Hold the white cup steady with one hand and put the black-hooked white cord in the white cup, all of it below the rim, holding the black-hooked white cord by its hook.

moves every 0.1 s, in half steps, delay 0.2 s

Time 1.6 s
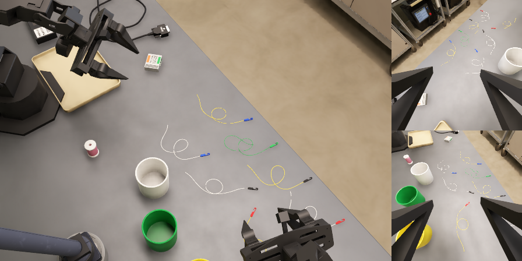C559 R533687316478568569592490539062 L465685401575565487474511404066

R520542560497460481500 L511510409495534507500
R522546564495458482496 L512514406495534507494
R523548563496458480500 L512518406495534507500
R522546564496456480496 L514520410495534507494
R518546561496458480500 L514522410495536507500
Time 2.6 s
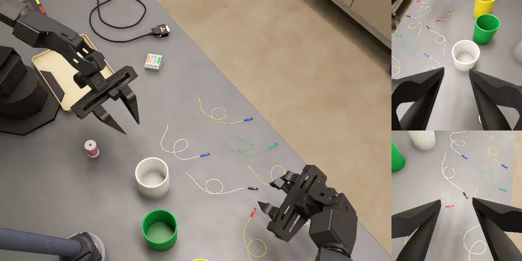C559 R539710337463582544550478584040 L467699368550574455432502427031

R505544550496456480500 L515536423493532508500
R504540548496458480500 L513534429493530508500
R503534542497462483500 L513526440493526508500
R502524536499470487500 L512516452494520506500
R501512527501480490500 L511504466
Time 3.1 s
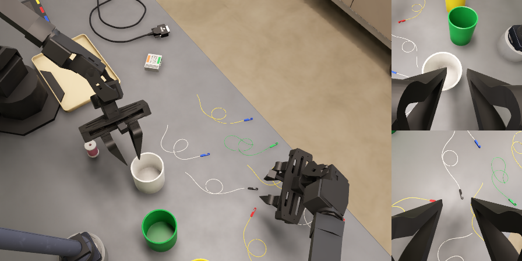C559 R540722345464589528521478595040 L469708353532576443416495446028

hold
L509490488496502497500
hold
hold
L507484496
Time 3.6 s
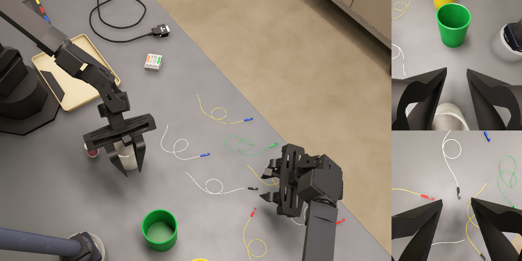C559 R541726348465591523509479597040 L469712349526576440413492451028

L495480512498506497500
L479474532497512495500
L459464566499522494500
L442458594498528492500
L435462600498536492500
L432474592496540493500
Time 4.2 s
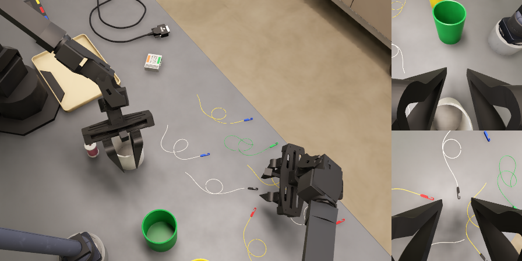C559 R541726348465591523509479597040 L466710353522576439410492457028

L442490564496536497500
L457504538497528502500
L475506516498518501500
hold
hold
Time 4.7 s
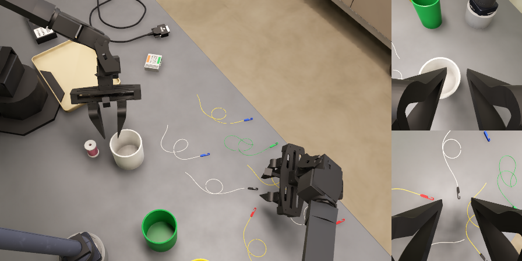C559 R541726348465591523509479597040 L455708369509575434402495481028

hold
R491500509503500501495 L502510495500498500497
R483514511503500501490 L506520490499498498495
R474528515504502500500 L507530487499496498500
R468536516504502500494 L506534485499496498497
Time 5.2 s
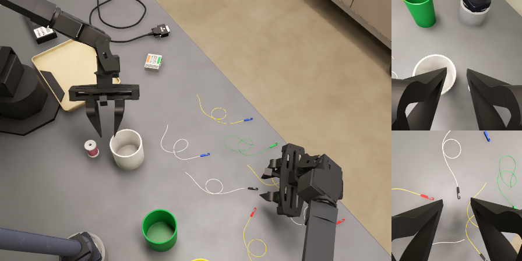C559 R541726348465591523509479597035 L453708370506575434401494484026

R469534515 L504536486
R478526514503500501495 L502534487499498498497
R484518513 L503532489
R491514512503500501495 L501528490499500498497
R493506513504500500500 L501520493
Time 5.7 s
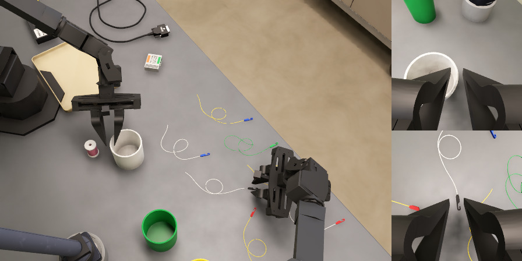C559 R536734350465591524510478597019 L454715368508575434402495483017

R495502512 L502512495
hold
hold
hold
R494502510503500498485 L501498497500498500486
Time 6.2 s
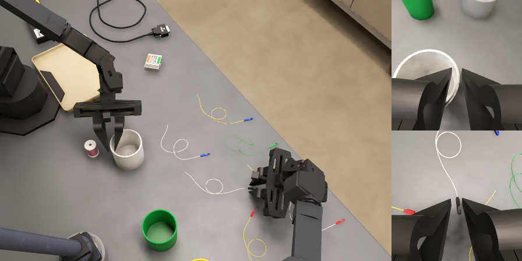C559 R535736351465591524510479597016 L455719367508575434402495483014

hold
hold
hold
hold
hold
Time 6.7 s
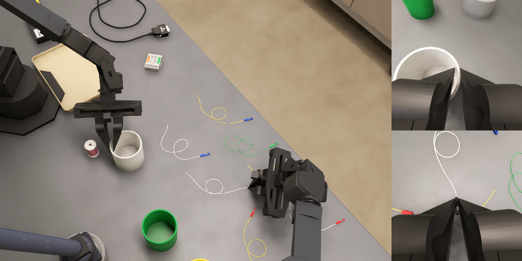C559 R535736351465591525511478597004 L455719367508575434402495482006

R494470510504500500500
R492438511505502502500
R487406505507506508500
R479374503510510510500
R471348502517516514500
R461342496519518514500
R448344488518518515500
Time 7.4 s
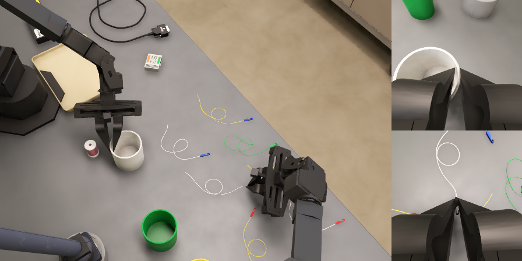C559 R534730351463590524515480597004 L455719367508575434402495482006

R437342485518518515500
R429342484516518516500
R430342486518518515500
R438338491520518516500
R450334496522518515500
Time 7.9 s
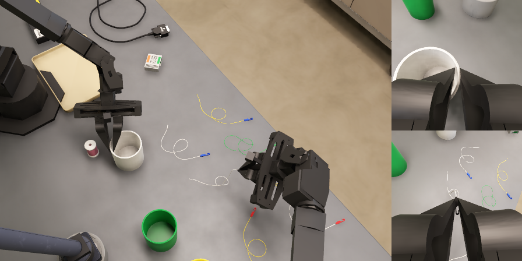C559 R525705349459583537531475592004 L455719367508575434402495482006

R462334498521518518500
R477336499523518517500
R486344499523518517500
R494358497522520515500
R496370497522520515500
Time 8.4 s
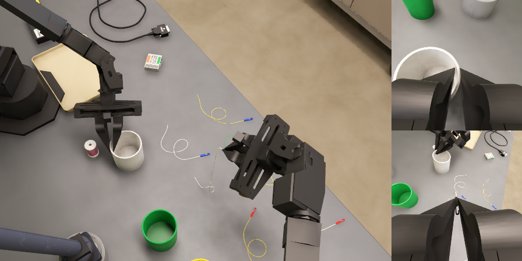C559 R516680348455575549546473584004 L455719367508575434402495482006

R498380497523522517500
R493384499523522517500
R486388499523520517500
R475392500522520515500
R459396504521518513500
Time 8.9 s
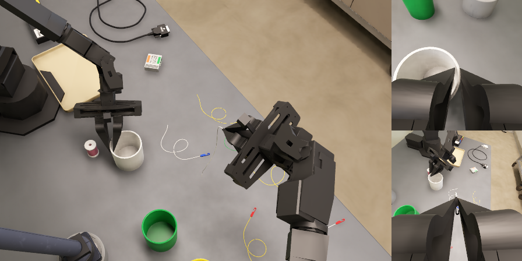C559 R515662348455566561561472574004 L455719367508575434402495482006

R442404514520518512500
R426412523517516511500
R407408531517512509500
R393406534514508508500
R380422539
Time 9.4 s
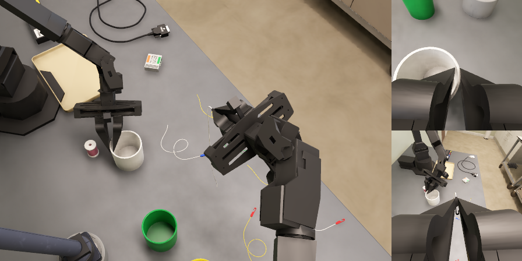C559 R507650351459557571574475563004 L455719367508575434402495482006

R374436540
R374454540506500499500
R380470539
R393478534
R408478528
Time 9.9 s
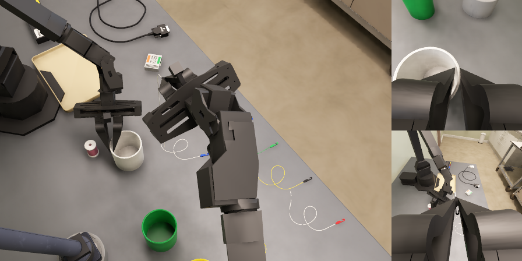C559 R484639359460553575577476559004 L455719367508575434402495482006

R425476521
R441480517
R457498513502500499500
R473516508499498498500
R486524499496498497500
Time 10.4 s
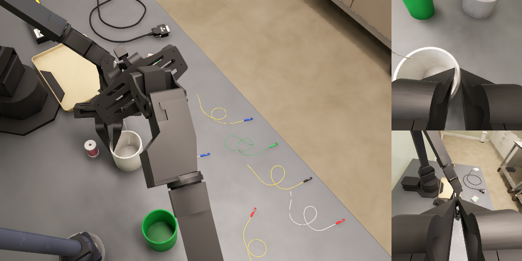C559 R466639365460553574577475559004 L455719367508575434402495482006

R493524492497496499500
R498536492495496498500
R500540491494496497500
R504548491492498498500
R506560494491498496500
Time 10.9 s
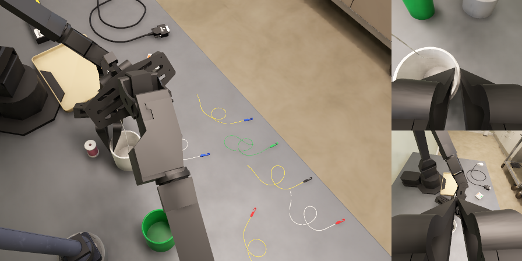C559 R462649367460558571575477562004 L455719367508575434402495482006

R507564496489498497500
R506564499489500497500
R506564499489500497500
R503570501488500495500
R504570500488498495500
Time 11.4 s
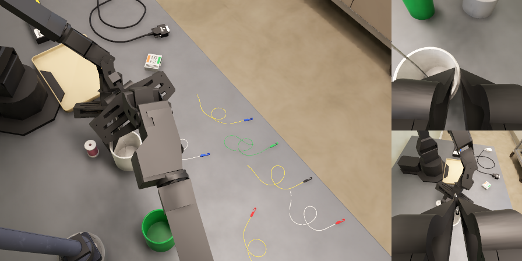C559 R462664366462567564573480565004 L455719367508575434402495482006

R504570500488498495500
R506570499488498495500
R507570501488500495500
R509570500488500495500
R509570500488500495500
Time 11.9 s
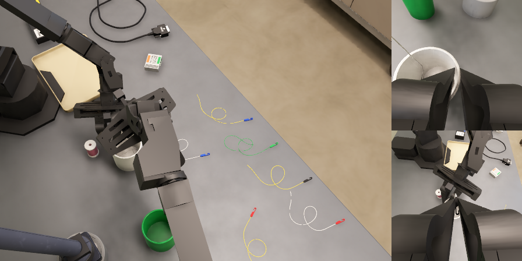C559 R463680366464574556572483568004 L455719367508575434402495482006

R509570500488498495500
R506568503488498495500
R500564512488500495500
R492558518488502495500
R483552528490502494500
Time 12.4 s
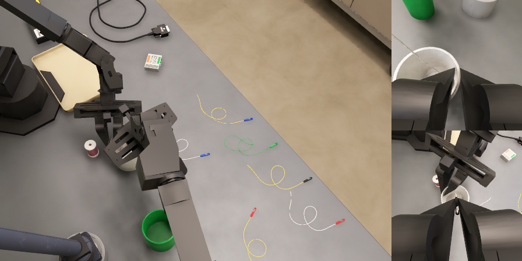C559 R464696365467581548570487570004 L455719367508575434402495482006

R476548531491500496500
R474550528491498496500
R479546521493496495500
R485534515494498497500
R492520511
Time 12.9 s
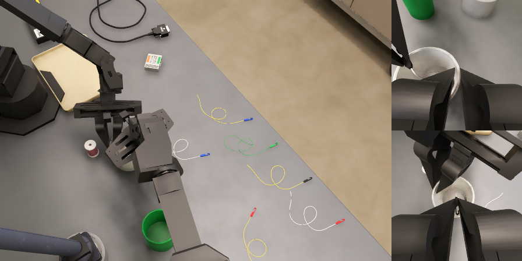C559 R462712369471587539570492571004 L455719367508575434402495482006

R493504508500500500500
hold
R495482507
hold
R495478507505498502510
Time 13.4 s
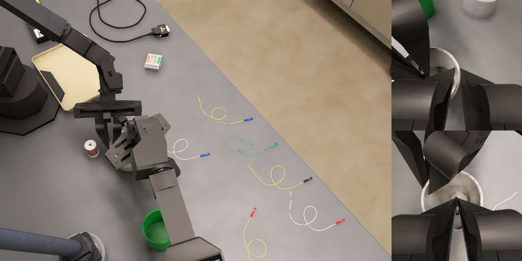C559 R461721370473590535570494572004 L455719367508575434402495482006

R494478506505498502508
hold
hold
R497474506
R498454505505502502500
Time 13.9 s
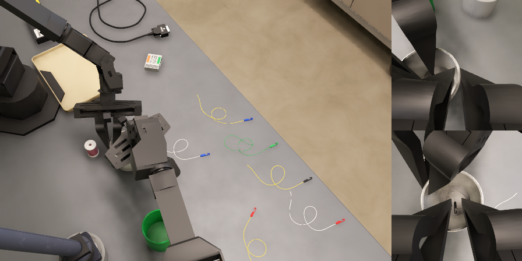C559 R460721370473590535569493572014 L455719367508575434402495482006

R500428504
R506398499
R515374490508502502506 L499498498500500500510
R529358470511500503500
R545350454512500505525
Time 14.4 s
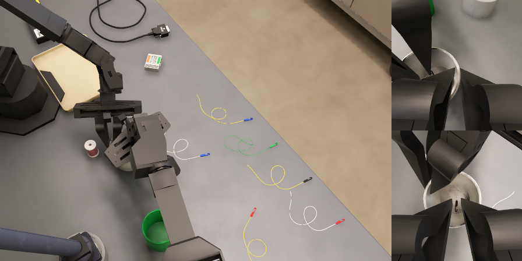C559 R461718370474591533570494572012 L455719367508575434402495482006

R556364437
R561380432507500505539 L502492499
R551398440 L504468500503500498500
R537416452506500503500 L507440505509502495500
R520436470 L511410519517502493500
